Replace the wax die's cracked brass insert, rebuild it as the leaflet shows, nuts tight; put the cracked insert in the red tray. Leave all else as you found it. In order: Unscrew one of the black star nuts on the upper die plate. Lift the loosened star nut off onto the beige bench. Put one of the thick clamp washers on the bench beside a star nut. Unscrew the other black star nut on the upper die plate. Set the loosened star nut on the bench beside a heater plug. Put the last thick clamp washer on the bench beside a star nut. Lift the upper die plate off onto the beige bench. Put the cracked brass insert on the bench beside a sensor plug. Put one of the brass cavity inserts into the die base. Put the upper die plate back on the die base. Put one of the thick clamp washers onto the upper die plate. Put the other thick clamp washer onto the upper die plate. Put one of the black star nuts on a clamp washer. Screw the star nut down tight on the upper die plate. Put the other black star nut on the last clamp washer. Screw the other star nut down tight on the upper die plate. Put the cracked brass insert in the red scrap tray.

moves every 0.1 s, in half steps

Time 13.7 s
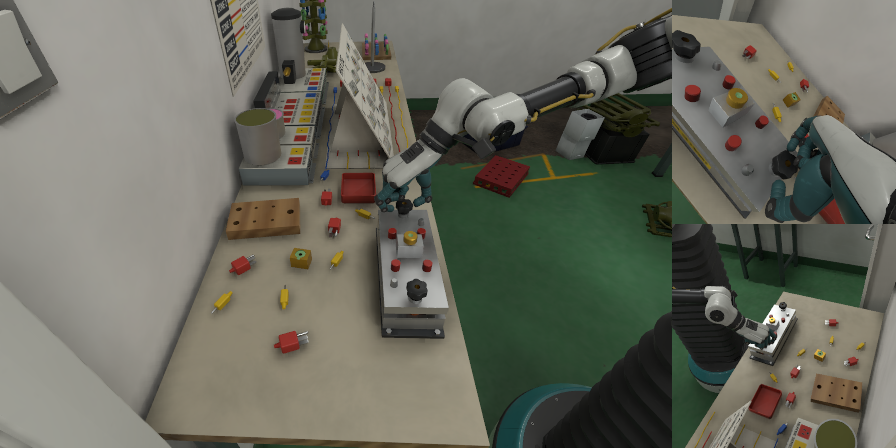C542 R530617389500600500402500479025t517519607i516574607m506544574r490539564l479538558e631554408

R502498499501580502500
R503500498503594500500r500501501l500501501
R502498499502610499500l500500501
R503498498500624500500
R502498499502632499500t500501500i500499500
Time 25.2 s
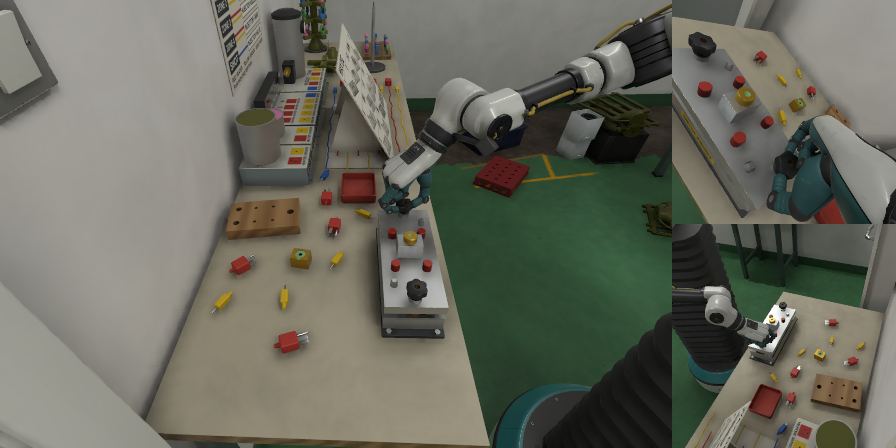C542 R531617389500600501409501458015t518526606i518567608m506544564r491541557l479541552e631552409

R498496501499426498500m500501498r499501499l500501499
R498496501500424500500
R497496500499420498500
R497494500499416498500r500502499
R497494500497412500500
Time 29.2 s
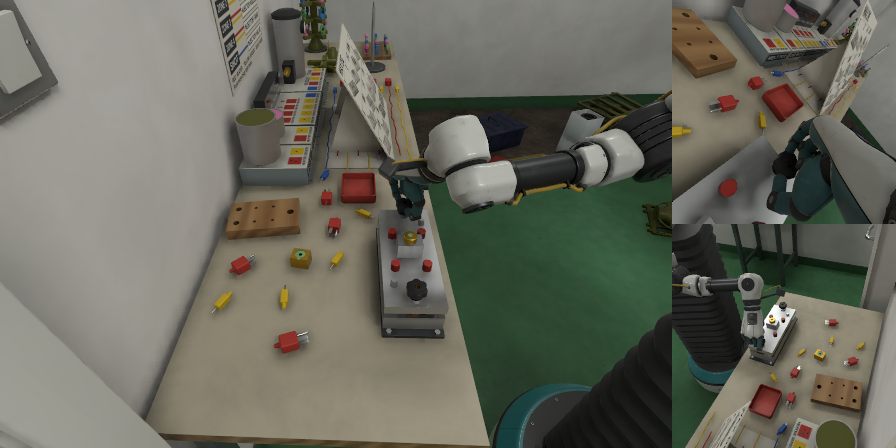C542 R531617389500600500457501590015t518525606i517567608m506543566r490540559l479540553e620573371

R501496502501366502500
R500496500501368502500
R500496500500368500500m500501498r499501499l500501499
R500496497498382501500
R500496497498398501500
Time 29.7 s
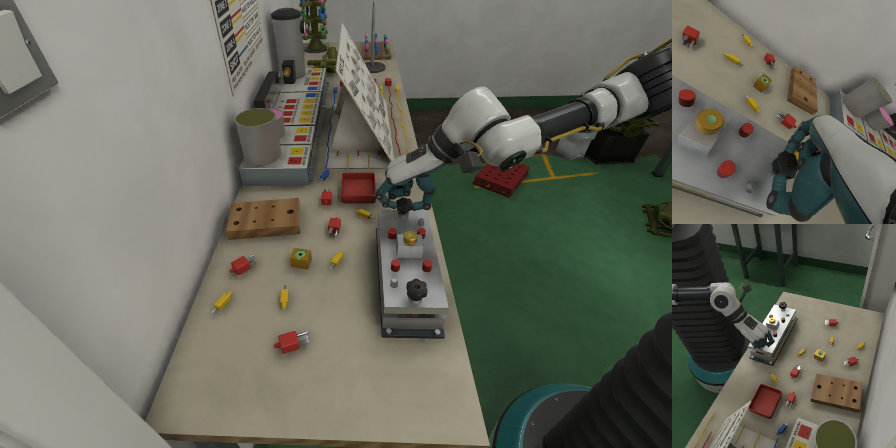C542 R531617389500600500400500509015t518526607i517567608m506544563r490542556l478542551e634562399

R499496498498414501500m500501500r500502499
R500496500500418500500
R500496500500422500500
R500496500500424500500
R500496500497426500500
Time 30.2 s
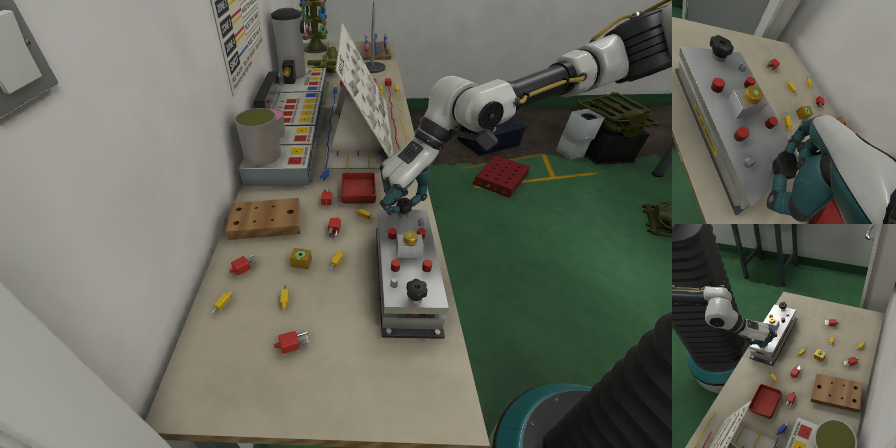C542 R530617389500600501416500446015t518526607i517567608m506545563r490543556l478542551e628550410

R500496500499422498500
R499496498499418498500
R499496498500414500500t499508497i502490496
R499496498500410500500
R499496498500404500500
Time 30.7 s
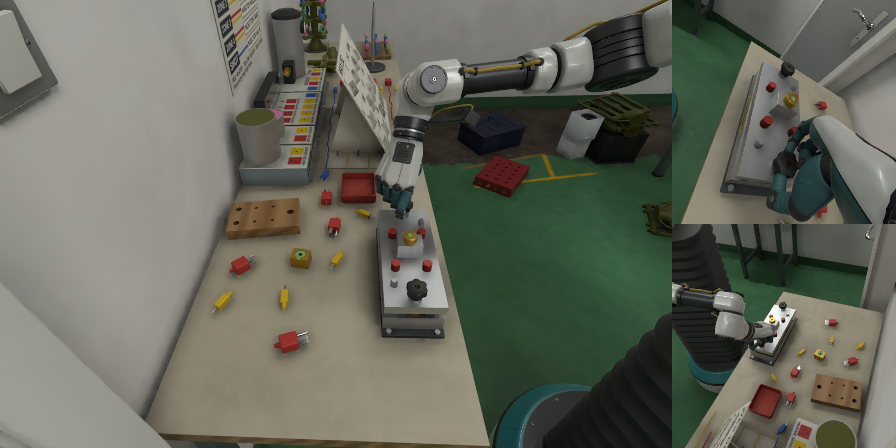C542 R530617389499600501471501404015t518526606i518567608m506545563r490543556l478542551e613551402

R500496497499404498500t499506498i501492497
R502496496499438498500t499502499i500497499
R500496497499482498500t500499500i500501500
R500496500500538500500t499496500i499503500
R501496502500578500500t499494501i500504500
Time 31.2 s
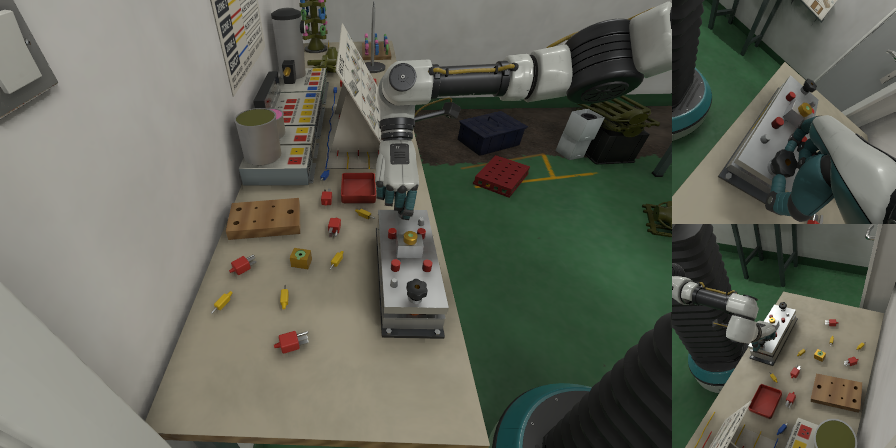C542 R530617389500600501489500401019t518523607i518570608m506545563r490543556l478542551e602551393

R506496501500596500500t498493500i499507499m500499505r500498504l501498502
R504494499500592500500t499497499i499506499m500499506l500499503
R503494498498586501500t499499499i499503500m500500506r500498507l501498506
R502496496498582501500i499500500m500500506r500500504l500499503
R502498496498578501500m500499505r500500502l501498503
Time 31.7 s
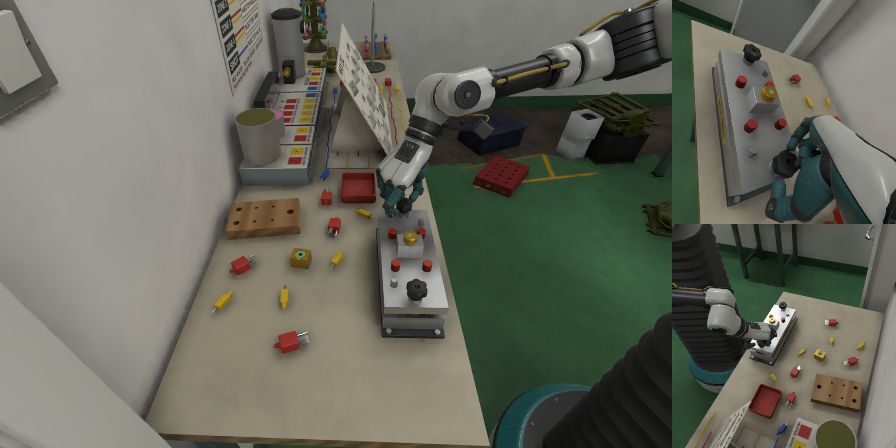C542 R530617389501600500425501434026t517519606i516575607m506544571r490541562l478540556e623549409

R500496497498574501500m500499504r500500502l500499503
R502496499498574501500
R502496499500576500500r500500502
R503498498501578502500r500500502
R500498497501582502500
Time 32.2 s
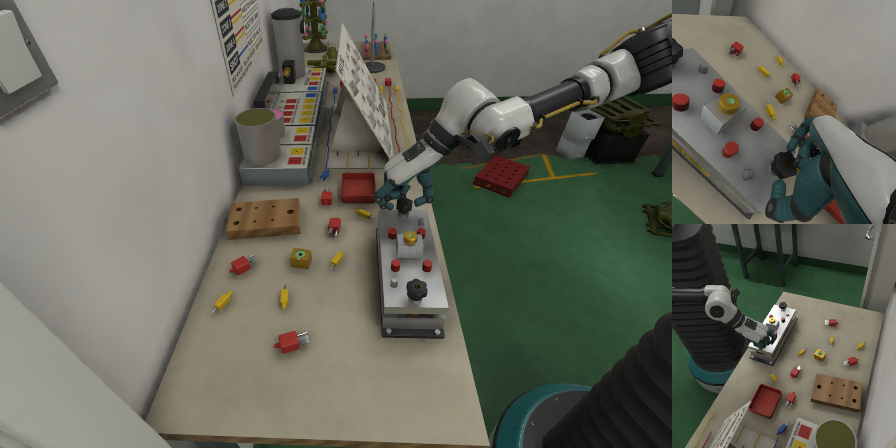C542 R531617389500600500400500491025t517519606i516575607m506543574r490541565l478539559e633555407

R503500498500592500500r500499501
R502498499502610499500
R502498499502624499500
R500498497502630499500
R502500496502632499500t500504500i500495500
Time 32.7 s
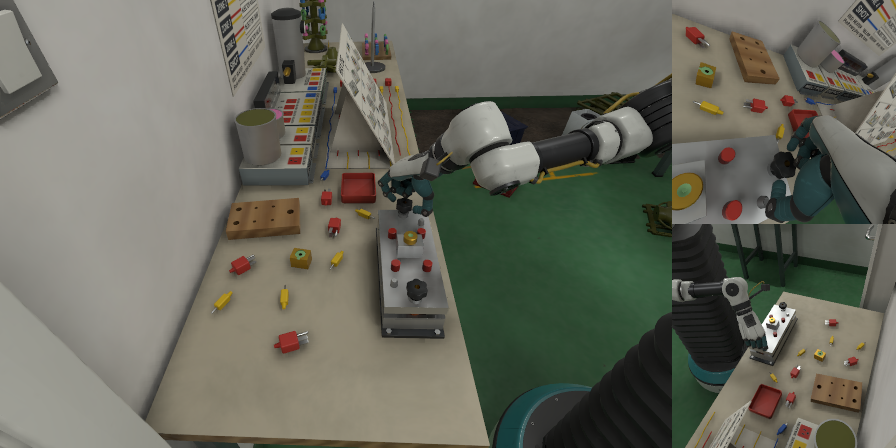C542 R531617390499600499435500576025t517519606i516575607m506543574r490540566l478539559e630571385

R502500493500634497500
R502498493500634497500t500504500
R501496494500632497500i500495500
R502496496502580496500
R503496498502488496500t500501500i500496500
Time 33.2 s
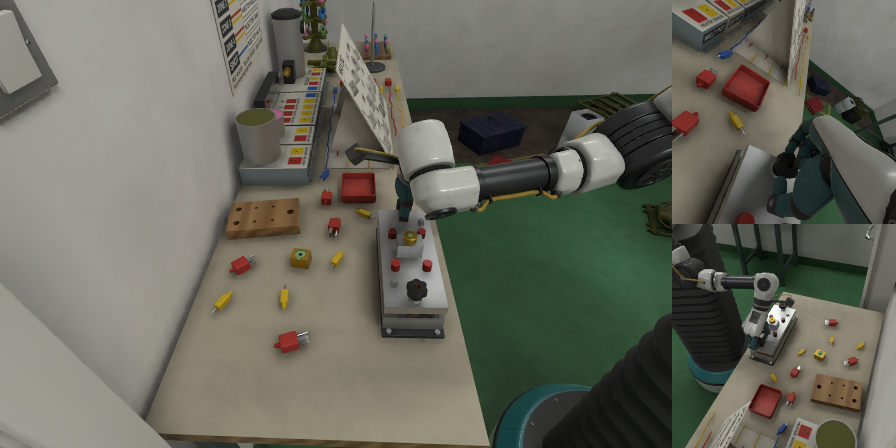C542 R531617389499600500519500598018t516523606i517568608m506543574r490540566l478539559e608570363

R504498499500408497500i500498499
R506496501500372500500t500504499i501495498m500500497r500500497l501501498
R503494500500364500500t501507497i502492496
R500496500500366500500t500508497m500500497r500500497l501501497
R499496498500366500500t500510497i501490496m500500497r500500497
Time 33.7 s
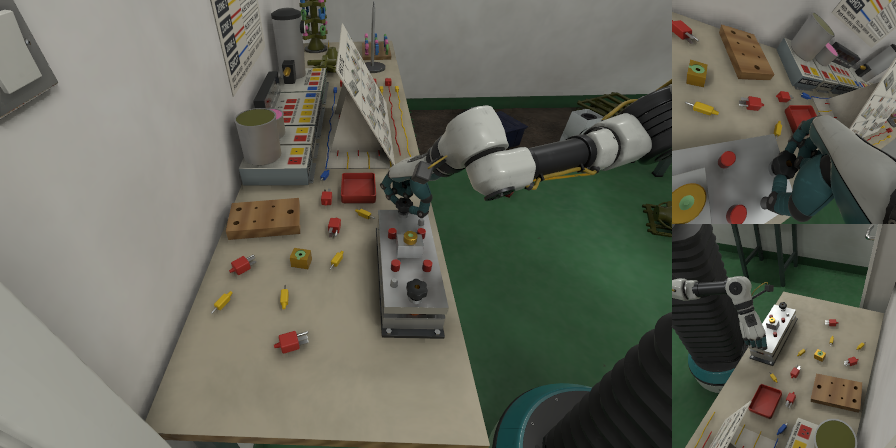C542 R531617389501600500425500566015t518525606i518567607m506543571r490540563l479540556e628572381

R499494498498368501500t500509498m500500497l500500498
R499494498498376501500m500500497r500500497l500500498
R499494498498398501500m500500497r500500497l500500498
R499496498498414501500
R499496498497420500500t500508497i502490496m500500497r500501497l500501498
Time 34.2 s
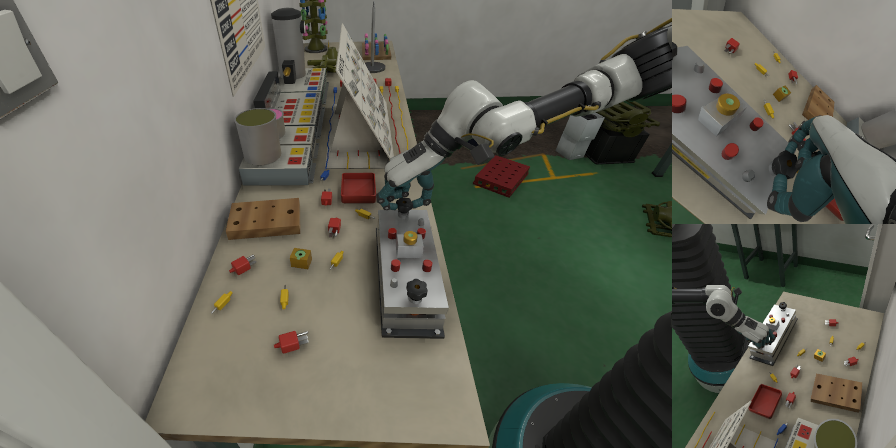C542 R531617389500600501402500481015t517526606i517567607m506544566r490540559l479540554e633556405

R499496498497422500500
R499496498499426498500
R499496498500428500500m500501498r499501499l500501498
R499496498500424500500t500505498i501492497
R499496498500418500500t500506498i501491497r500501499
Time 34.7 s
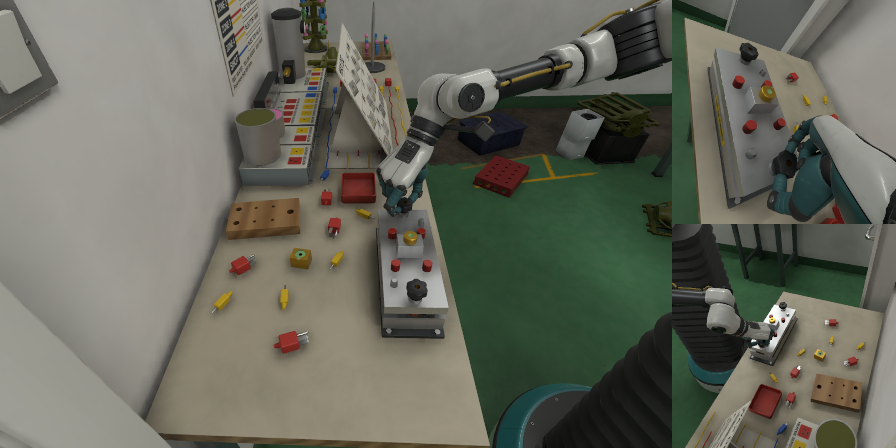C542 R530617389500600501432501427015t518526606i517567608m506545563r490541556l478542551e624549409

R500496497499416498500t500507497m500501499r500502499
R500496497499410498500t500508497i502490496
R500496497500404500500t499508497
R500496497500404500500t499506498i501492497
R502494496499434498500t499502499i500497499
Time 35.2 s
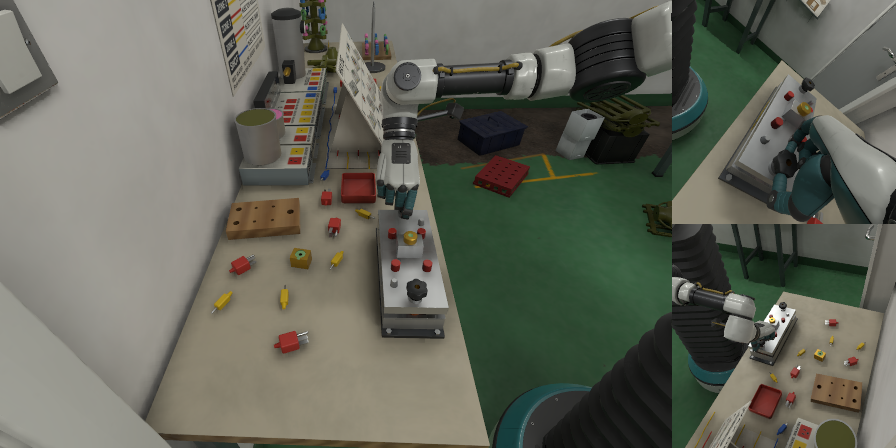C542 R530617389499600500500500400016t518526606i517568608m506545562r490543556l478542551e604551394

R502494496500476497500t500499500i500501500
R502496499503534498500t499497500i499503500
R501496502503578498500t499495500i500504500
R506496501502596499500t498493501i499506500m500499505r500498503l500499501
R507496499498592501500t499496500m500498507r500499503l501498505
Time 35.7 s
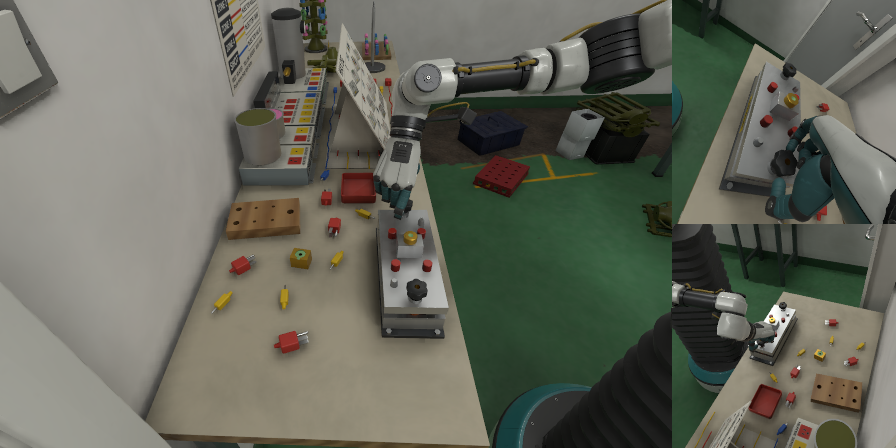C542 R530617389501600501460501408025t517519607i517573608m506545565r490542557l478541551e612551401

R505496496498586501500m500499508r500498507l500498504
R502498499500584500500m500499507r500499504l501499506
R500498497500580500500m500500505r500500502
R502498499501576502500r500500502l501500504
R502496499500574503500i500499500l500500502
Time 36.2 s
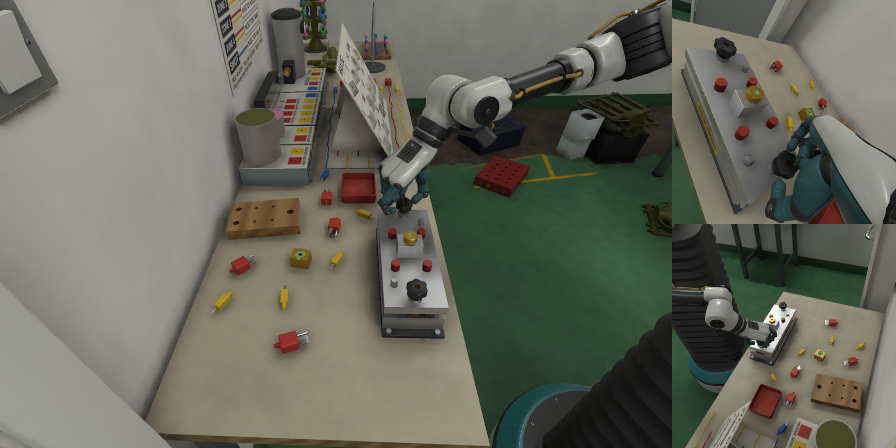C542 R530617389501600500412501453025t517519606i516575608m506543574r490541563l479539558e627549410

R502496499500576503500r500500502
R502498499501578502500r500500502l500500501
R502498499500580500500r500500502
R500498497502592499500
R502498499502610499500r500499501
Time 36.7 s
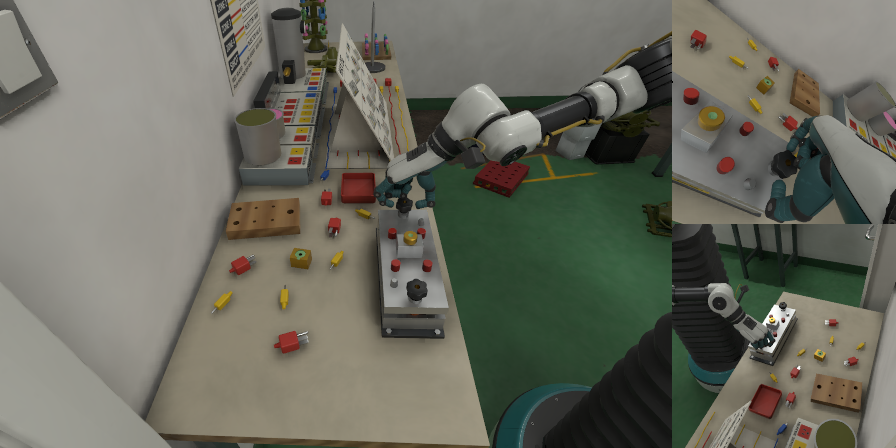C542 R531617389500600499402500521025t517519606i516574608m506544574r490541565l479539560e634560402

R500498497503626500500
R502498499503634500500
R502498496502634499500t500505500i501495500
R503498495500634497500
R502498493500634497500i501495500
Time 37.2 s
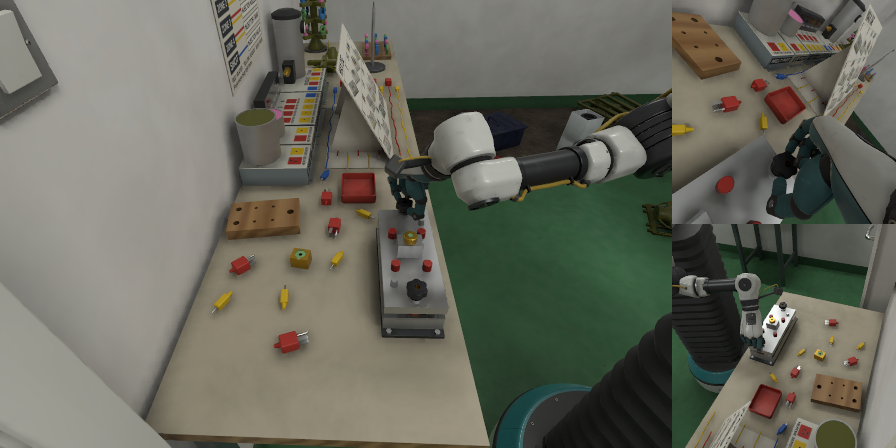C542 R531617389499600499474501597019t517523606i517570608m506544574r490540566l479539560e622573373

R501498494502636496500i500495500
R501496494502608496500t500497500i500499500
R503494495502560496500t500501499i500496498m500500499r500501499l500500499
R506496495500520497500t500505498i501493496m500500497r500500497l501500497
Rt500507498i501491496
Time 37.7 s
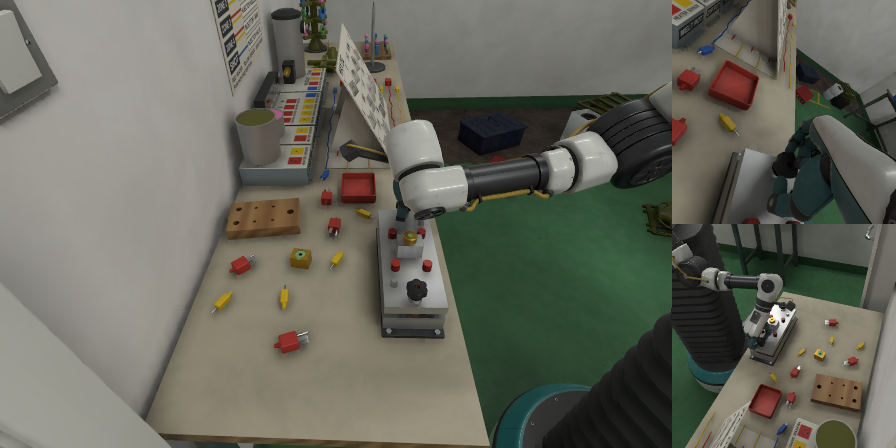C542 R531617389500600500533500594016t516524606i517567607m506544572r490540564l479539558e604568361

Rt501507498i502490496m500500497r500500497
R505494496500492500500t501508498i502490497m500500497r500500497l501500498
R503496498500450500500m500500497l500500498
R502496499500404500500m500500497r500500497l500500498
R503496500502374499500m500500497r500500497l500500498
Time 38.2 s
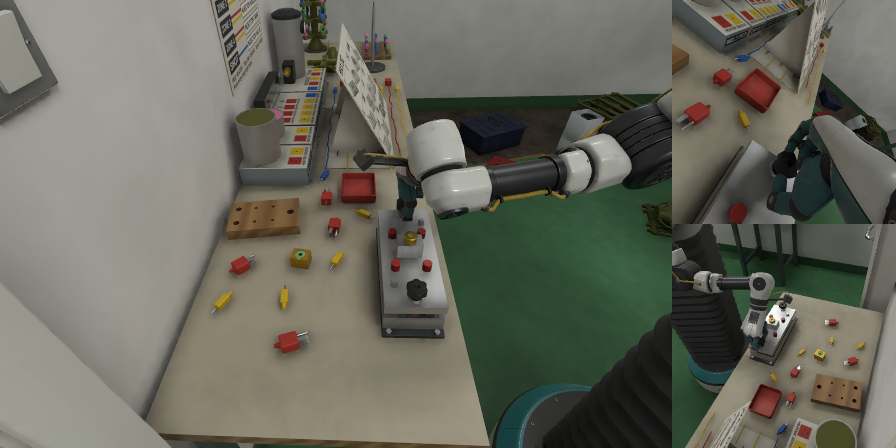C542 R531617389500600500494500600015t518525606i518567608m506544567r490540560l479539555e612571365

R501496502500368500500
R500496500500366500500m500500497r500501497l500501498
R500496500500364500500
R499496498500366500500
R499496498498368501500i501490496m500501498r499501499l500501499
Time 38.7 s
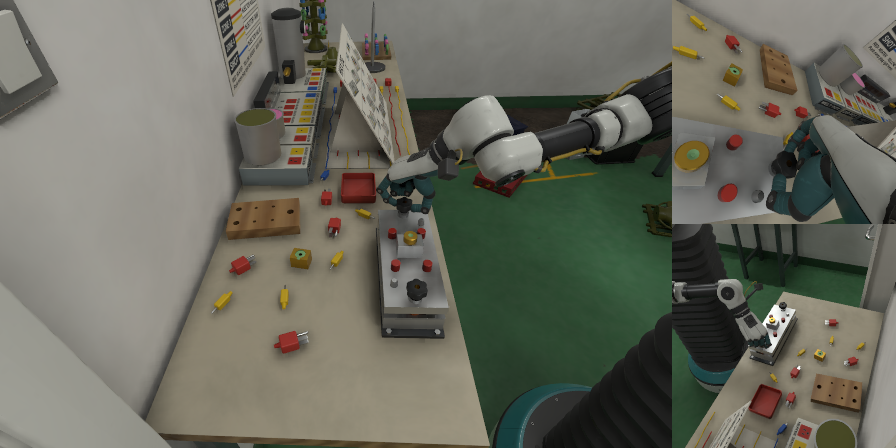C542 R531617389501600501408501538015t518525606i518567608m506544564r490541557l479540552e632568390

R499496498498384501500
R499496498498404501500
R499496498498418501500t498507497r500502499l500501499
R499496498498422501500
R499496498500424500500
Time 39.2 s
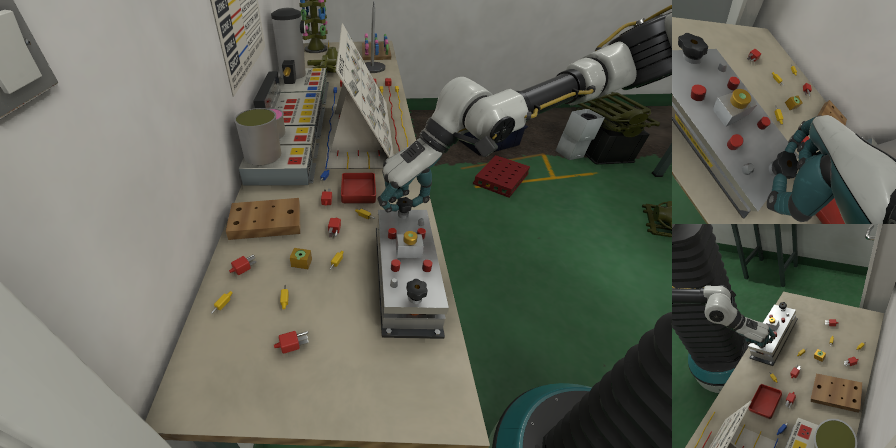C542 R531617389500600500407500463015t518525606i517567608m506545563r490543556l478542551e631553408

R499496498500426500500
R499496498499424498500
R499496498499422498500
R499496498499418498500
R499496498500416500500
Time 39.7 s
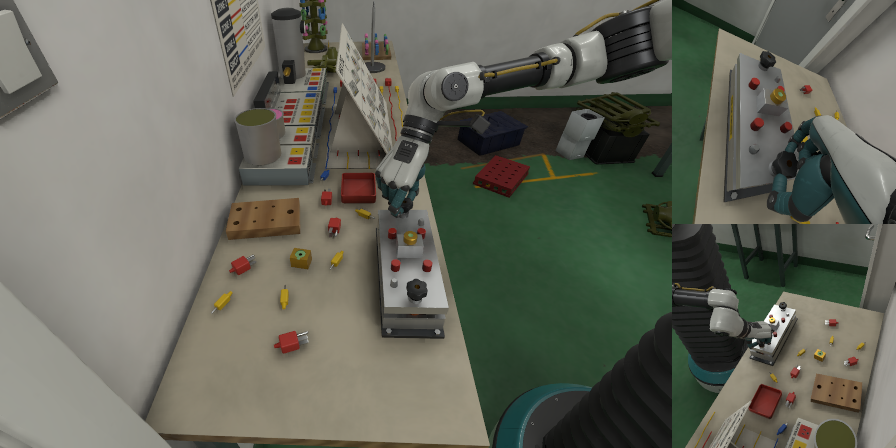C542 R530617389500600501448501415015t518525606i517567608m506545563r490543556l478542551e620549407

R499496498500408500500
R499496498500402500500
R500496497499414498500t499504499i501493498
R501494494498450497500t499500500i500498500
R500496497499500498500t499498500i500501500
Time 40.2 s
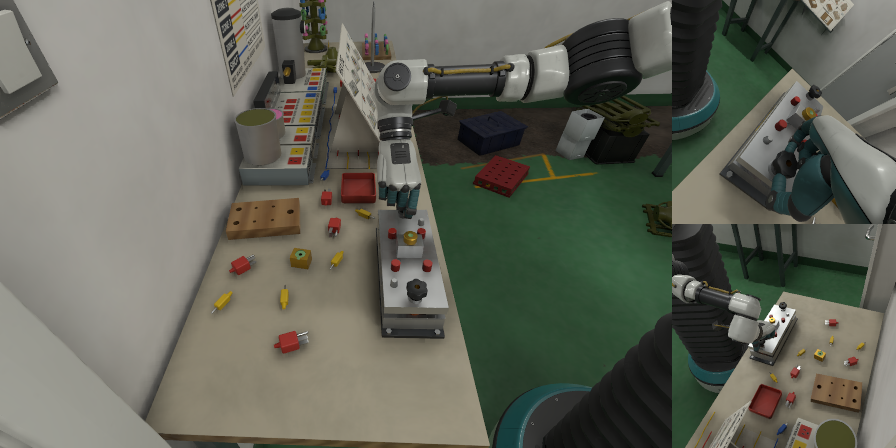C542 R530617389500600500505500400016t519525607i517568608m506545563r490543556l478542551e600550391

R500496500502552499500t499496500i500503500
R501496502502586499500t498493501i499507499m500500502r500499501l500499501
R506494501499596498500t498494500i499507499m500499506r500499502l500500503
R506494498498590501500t499498500i499505500r500498506l500499504
R503496498498586501500i500501500m500500506r500499504l501498506
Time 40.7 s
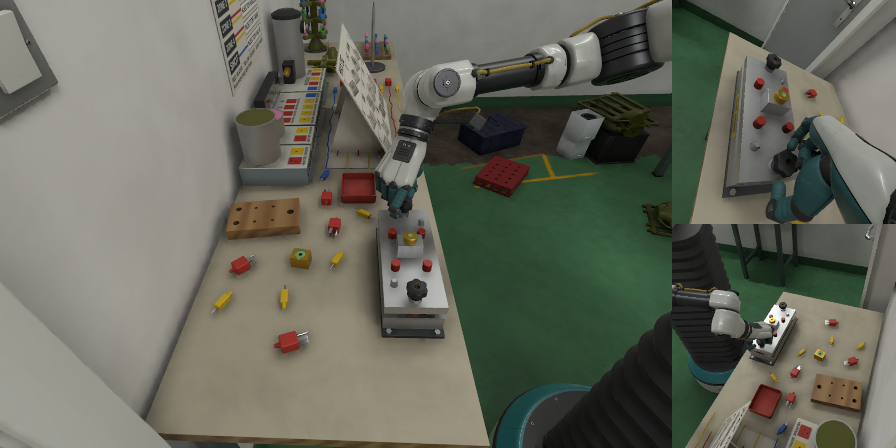C542 R530617389501600501442501418026t516518607i516576608m506544568r490541560l478541554e618550405

R500496497498582501500m500500506r500497504
R500496497498578501500m500500505r500498503l500499502
R500496497501574502500r500499503l500500502
R503498498501574502500r500500502
R503498498500576500500m500500501r500500502
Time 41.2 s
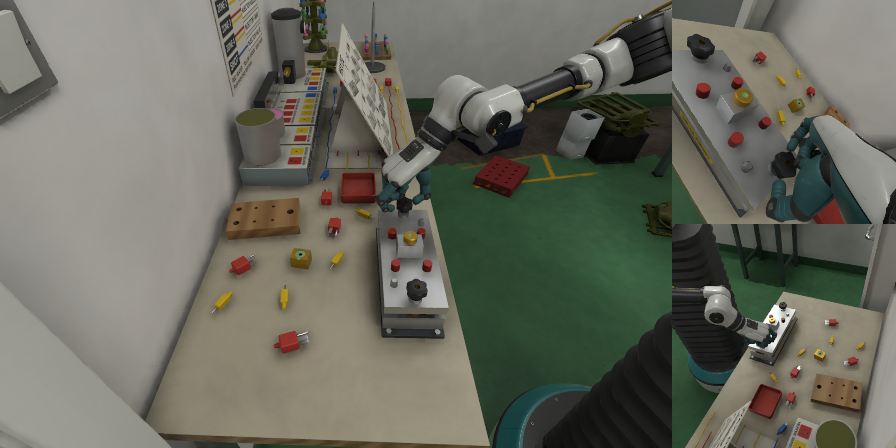C542 R531617389500600500405500469025t516519607i516575608m506544574r490539564l478540559e630551409

R503498498498580501500r500500502
R500498497500582500500r500501501
R502500499502600499500r500501501l501499501
R500498500502618499500
R502498499503632500500
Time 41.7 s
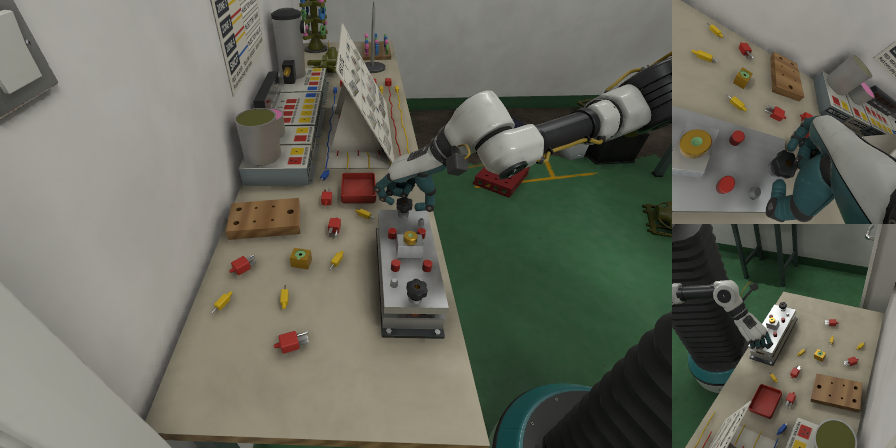C542 R531616389500600499412500548025t516519607i516575608m506544574r490540566l479539560e633566395

R500498497503634500500t500504500i500495500
R503500495502636499500
R502498496500634497500i501495500
R502498496502634496500i501495500
R501496494502624496500t500497500i500499500
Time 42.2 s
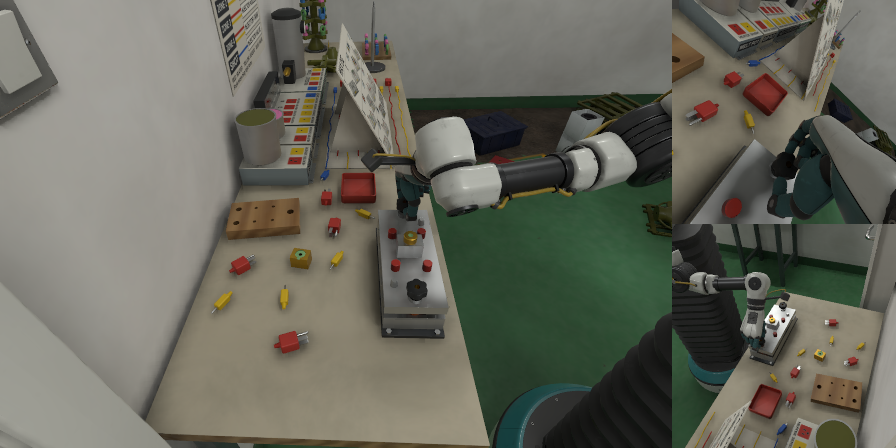C542 R531617389499600500505501600018t516523607i517568608m506544574r490540566l479539560e614572367

R503496495502546496500t500499499i500498499m500500499r500500499l500500499
R503496498500450497500t501503498i501496498m500500497r500500497l500500498
R506498501500386497500t501508497i502491496l501500497
R506494501500370500500t501507498m500500497r500500497
R502494499500368500500t500508498i501491497m500500497r500500497l501501497
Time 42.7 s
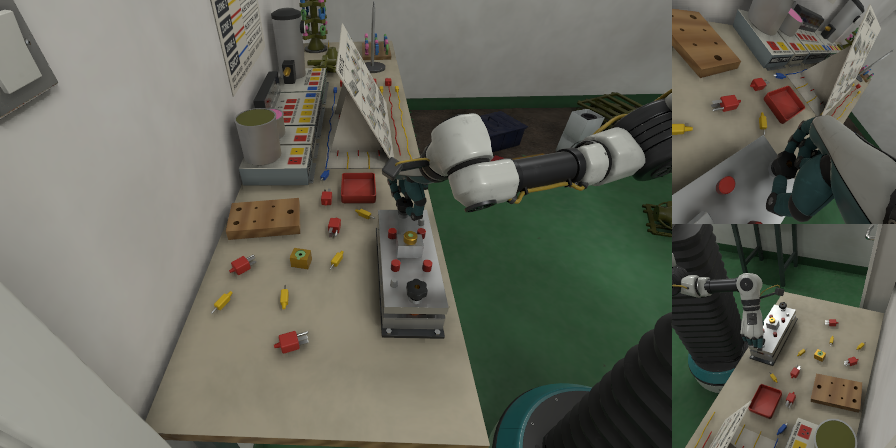C542 R531617389500600500453500589016t518524605i518567607m506544571r490540563l479539557e621573372

R499494498500364500500i501491497m500500497r500500497
R499494498500366500500t499508498m500500497r500500497l500500498
R499496498498368501500i502490497m500500497r500500497l500500498
R499496498498384501500i502490496m500500497l500500498
R499494498497402502500
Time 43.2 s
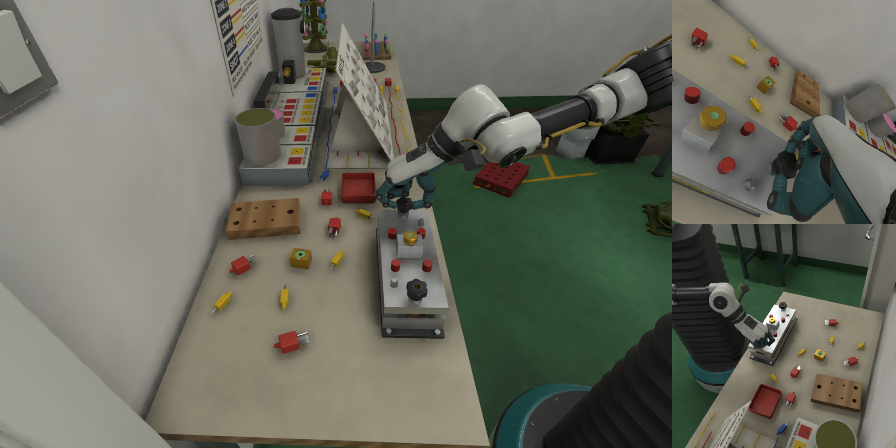C542 R531617389500600501400500504015t517525606i518567608m506544566r491540559l479540553e634561401

R499496498498416501500m500500497r500501498l500501498
R499496498498420501500
R499496498499424498500
R499496498499428498500m500501499r499501499l500501499
R499496498499426498500
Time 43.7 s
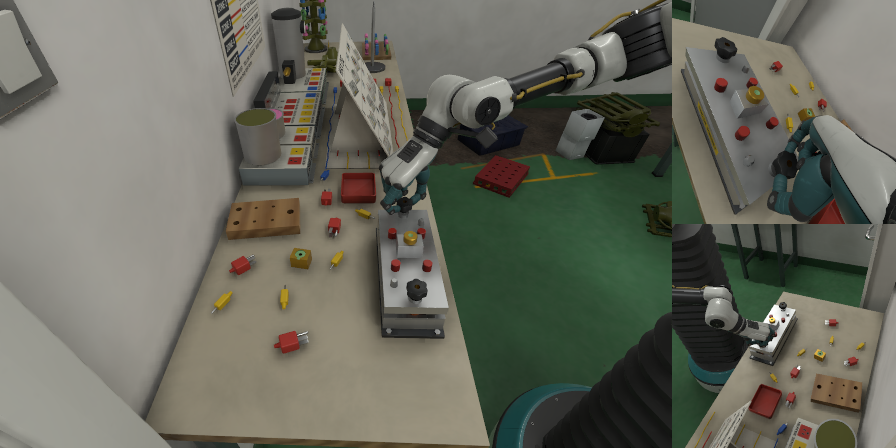C542 R531617389500600501418501442015t517526606i518567607m506544563r490541557l478541551e628550410

R499496498500422500500
R499496498500418500500r500502499
R499496498500416500500
R500496497499412498500
R500496497499406498500
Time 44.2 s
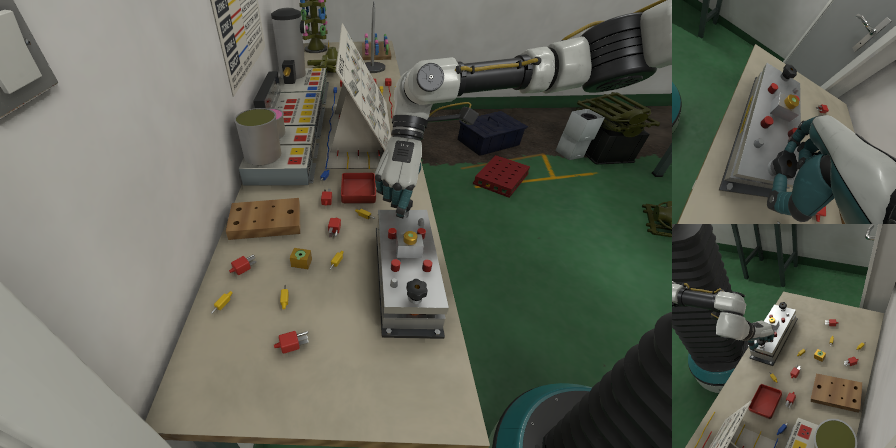C542 R530617389499600500474500403015t517526606i518567608m506545563r490543556l478541551e612551401

R502496496499410498500
R502496496500442497500
R502496496500476497500
hold
hold
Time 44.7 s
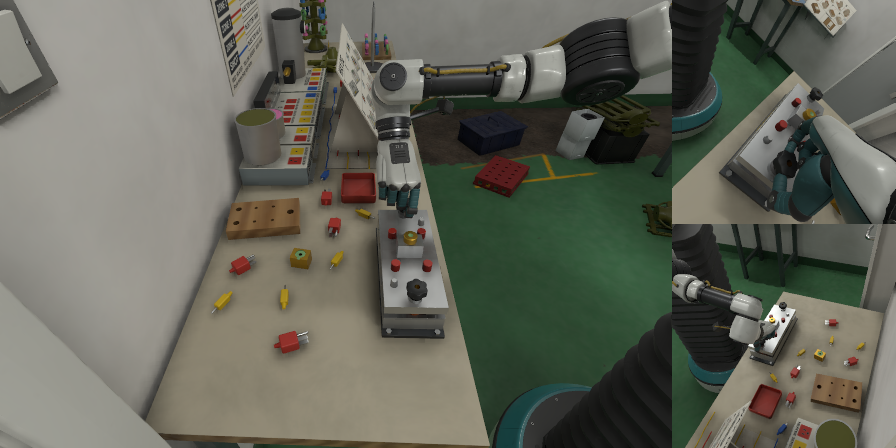C542 R530617389499600499508499400015t518526606i518567608m506545563r490543556l478541551e598550390

hold
hold
hold
R503492498
R503490498
R503488498
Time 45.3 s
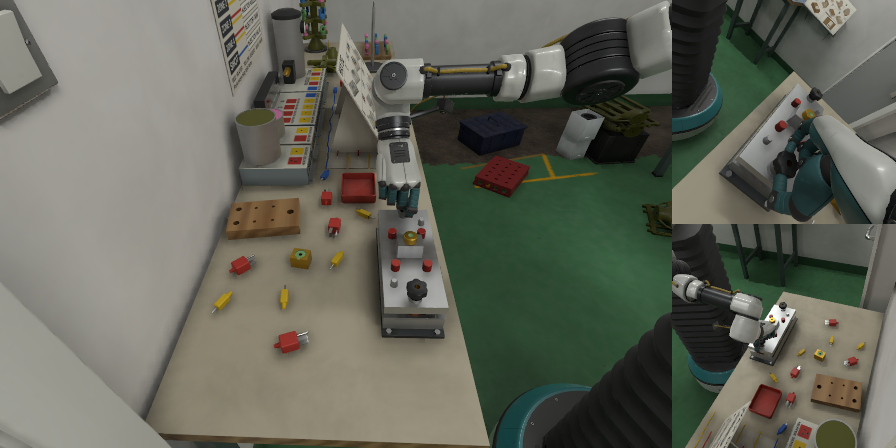C542 R530616389500600499508499400015t517526606i518567608m506545563r490543556l478541551e598550390

R503486498
R503484498
R503486498
R503490498
hold
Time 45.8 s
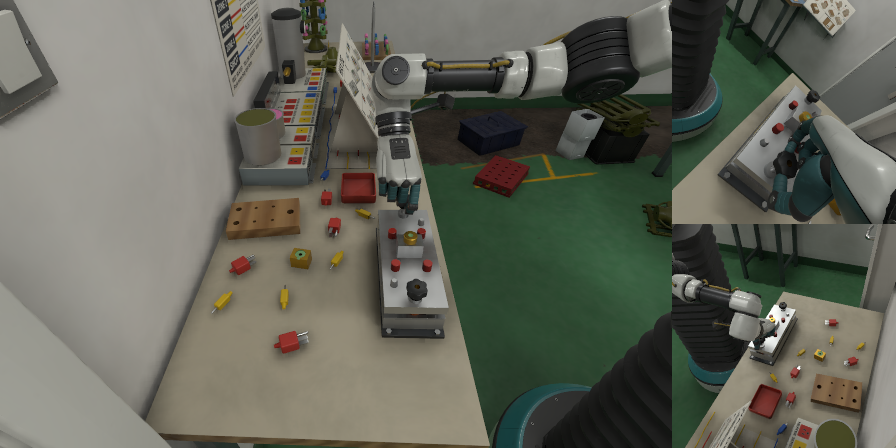C542 R530614388500600500508500400015t517526606i518567608m506545563r490543556l478541551e599550391

hold
R504492502500502500500
R506488508501506502500
R514482527501520502500
R524484547500538500500
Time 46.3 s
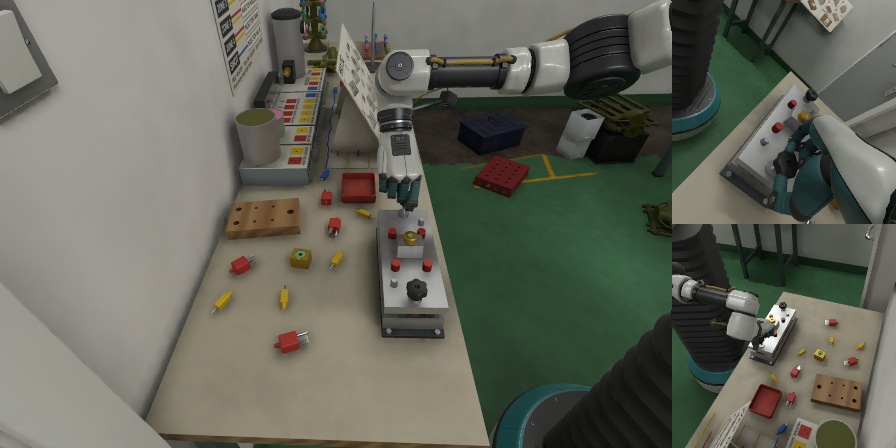C542 R531613390500600500503500400015t517526606i518567608m506545563r490543556l478541551e602549395

R535500574500558500500
R540522586500570500500
R538552584500576500500
R529574566498574501500
R521588542500562503500
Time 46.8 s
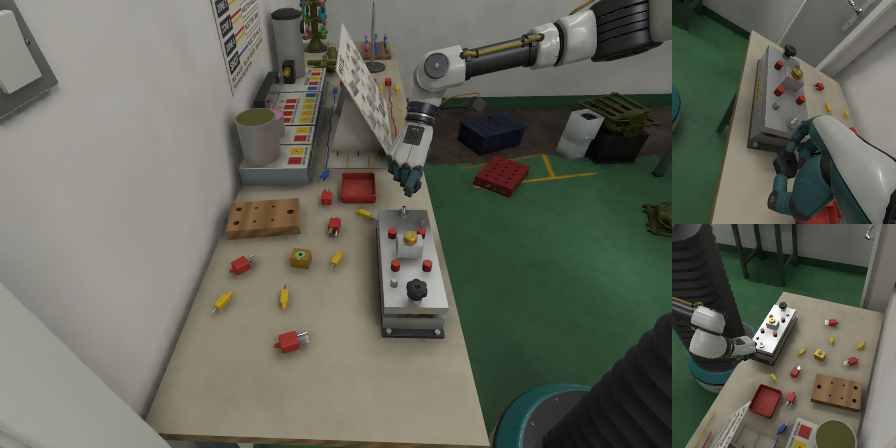C542 R539621409500600500450500413015t517526606i518567608m506545563r490543556l478541551e619542412

R512584521501548502500
R505566506501528502500
R503548500
R502526499
R502514496t500505498i501492497
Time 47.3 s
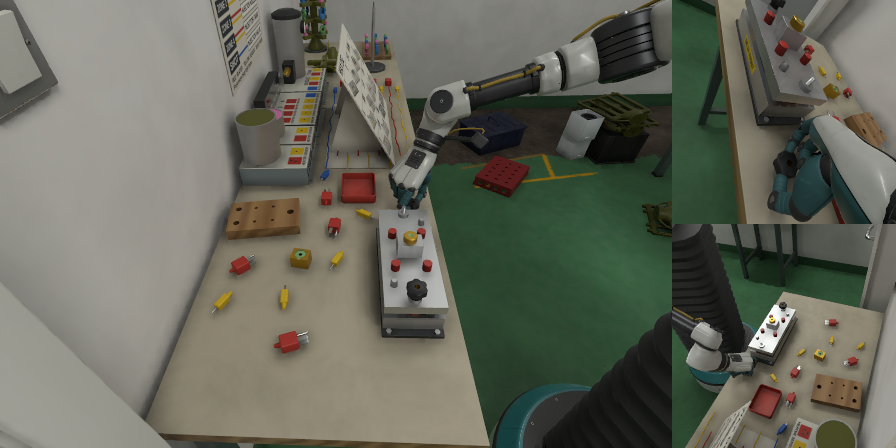C542 R540636412500600500432500427015t517526606i518567608m506545563r490543556l478541551e621550407

Rt500502499i500497499
Rt500499500i500501500
Rt500496500i500503500
R502496499t499494501i500504499
Rt497491501i499508499m500499505r500498504l500500503
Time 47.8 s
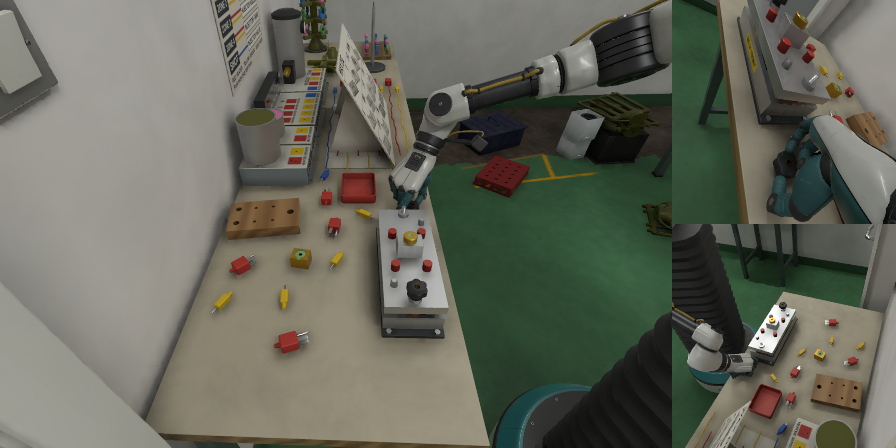C542 R540637412499600500432500427020t517522607i518570608m506545563r490543556l478541551e620550406

Rt499494500m500498507r500499504l500499503
Rt500497499i499504500m500498508r500498507l501498506
Rt501500499m500500506
Rm500501504r500500504l500500503
Rr500500502l500500502
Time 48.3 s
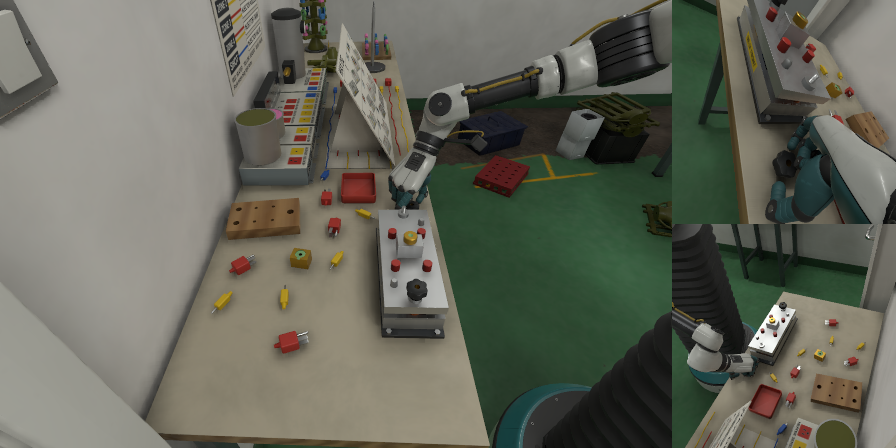C542 R540637412499600500432500427028t516517606i516577607m506543573r490541564l478540557e620551406

Rr500500502l500500502
Rm500500501
Rr500500502
R502490499500502500500
R502482499
R500462497502510499500
R499440493500520500500
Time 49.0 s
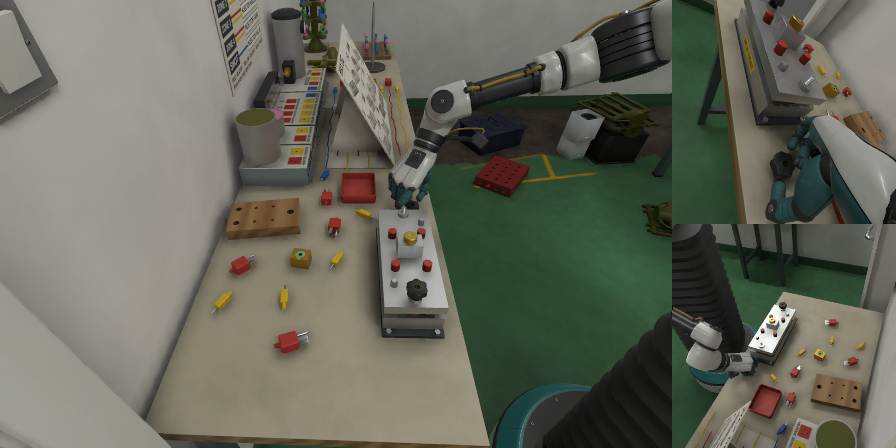C542 R540634412500600500430500428028t516517606i516577607m506544574r490541566l479539559e622549409

R496422482500530500500t500505500i500495500
R491418469498534501500
R484422451498536501500
R476432430497534502500i500498500
R468450414497530502500t500498500
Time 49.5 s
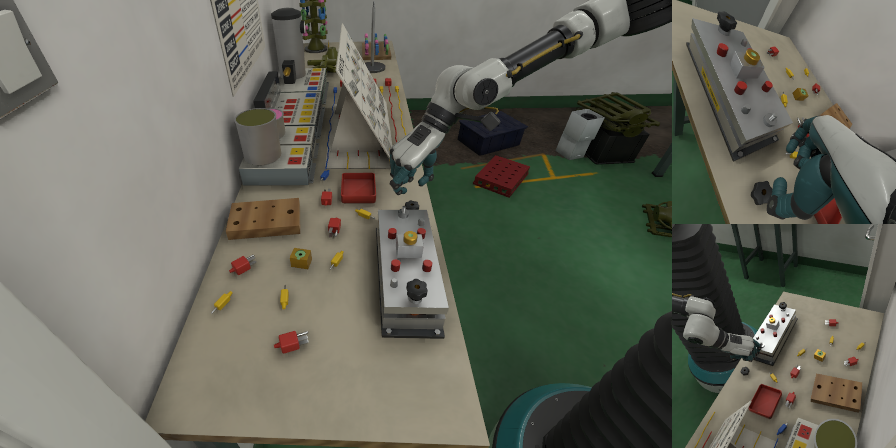C542 R537617404499600500414499449021t516522606i517572607m506544574r490541566l479539559e630533420

R466480415497526502500t500500499i500497500m500500499r500500499l500500499
R470508429500520503500t501501500i500499500m499500500r500499500l501500500
R483530455501512502500i500498500r500500499
R491536476500506500500t501505500i501496500m500500501r500500501l500500501
R498532491t501510500
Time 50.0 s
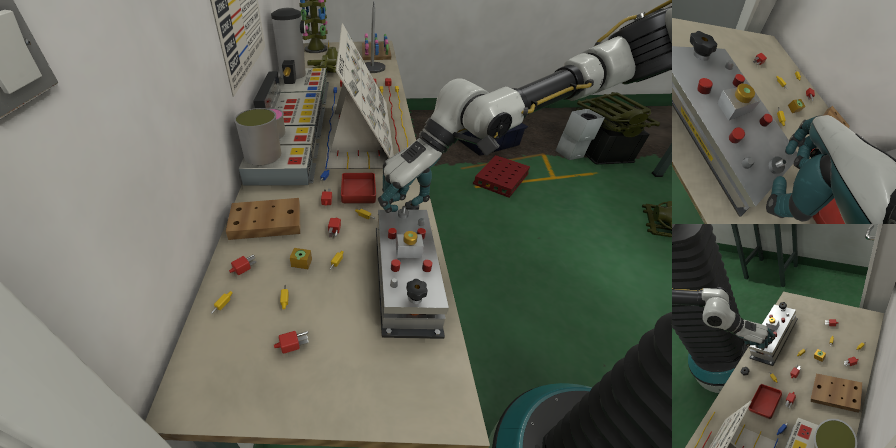C542 R531619390498600499407498462018t517523606i517569607m506543574r490540566l479539559e631552409

R500520497i500495500
Rt500502500i500496500
R502500499t499498500i500496500
Rt499496499i500499499m500500499r500500499l501500499
Rt500501498i501497498m500500497r500500497l501500498
